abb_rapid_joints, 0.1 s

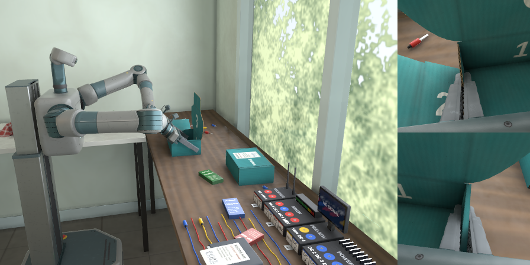R joints 97 30 -109 118 -145 79 -77, 712 -107 34, 79 -1 -61, -2 -100 0, 10. L joints 110 27 -126 122 34 -69 115, 697 123 32, 79 -2 -62, -2 -100 0, 2. Torso joints 598. Base. Camera 388 -1771 655, 19 94 -30, 98 -20 -1
T_ROB_R: MoveAbsJ [97.2,29.6,-108.9,117.8,-145.3,78.7,-77.4], vmax, fine, tool0;
T_ROB_R: g_MoveTo 9.7;
T_ROB_L: MoveAbsJ [110.1,27.2,-126.5,121.5,34.5,-68.8,114.5], vmax, fine, tool0;
T_ROB_L: g_MoveTo 2.3;
Set_torso [598.0];
Set_base [0.0,0.0,0.0];

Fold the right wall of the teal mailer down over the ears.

T_ROB_R: MoveAbsJ [94.3,29.1,-111.2,119.0,-157.6,82.1,-72.7], vmax, fine, tool0;
T_ROB_R: g_MoveTo 9.0;
T_ROB_L: MoveAbsJ [110.0,27.3,-126.5,121.3,34.7,-68.4,114.3], vmax, fine, tool0;
T_ROB_L: g_MoveTo 0.0;
Set_base [0.2,-0.1,0.0];
